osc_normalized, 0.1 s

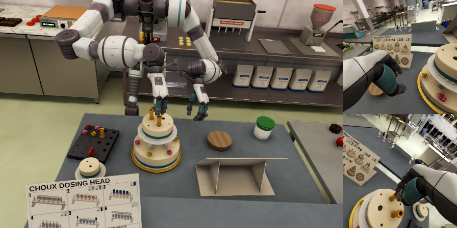R 747 158 321, 0 0 -100, 98 22 0, 2, tips 21 46 153, 30 69 155, 6 69 155. L 594 330 191, 24 -26 -94, -76 -65 -1, 37, tips 22 -29 154, 30 -87 155, 6 -87 154. Base. Camera 1684 205 1021, -79 1 -61, -5 100 8

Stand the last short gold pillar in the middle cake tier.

[-0.033, -0.116, -0.009, 0.000, 0.000, 0.000, 0.53, 0.000, 0.000, 0.000, -0.006, 0.017, -0.004, -0.003, 0.014, 0.001, 0.000, 0.000, 0.000, 0.000, 0.000, 0.000, 0.37, 0.000, 0.000, 0.000, 0.000, 0.000, 0.000, 0.000, 0.000, 0.000, 0.000, 0.000, 0.000]
